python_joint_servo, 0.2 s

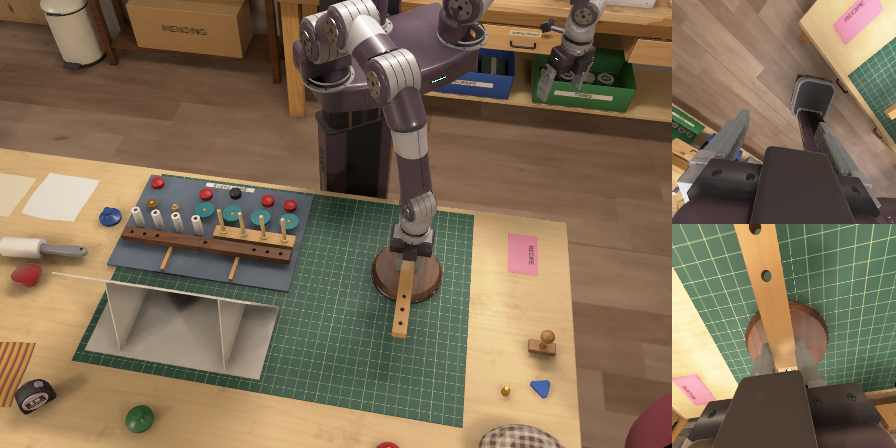R joints -3 50 35 74 0 22 38, 473 -167 101, -1 0 -100, -57 -82 1, 32. L joints 35 7 20 127 0 26 -35, 285 345 313, 0 0 -100, 0 -100 0, 94. Torso joints 942. Base. Camera 1168 -665 1311, -57 25 -78, 42 91 -1
right.servo_j([-0.052, 0.873, 0.605, 1.290, 0.004, 0.385, 0.659])
right.gripper.move(0.032)
left.servo_j([0.609, 0.121, 0.357, 2.211, -0.001, 0.453, -0.608])
left.gripper.move(0.094)
torso.move(0.942)
base.move(0.000, 0.000, 0.000)

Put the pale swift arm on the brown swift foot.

right.servo_j([-0.050, 0.885, 0.602, 1.281, 0.007, 0.387, 0.655])
right.gripper.move(0.000)
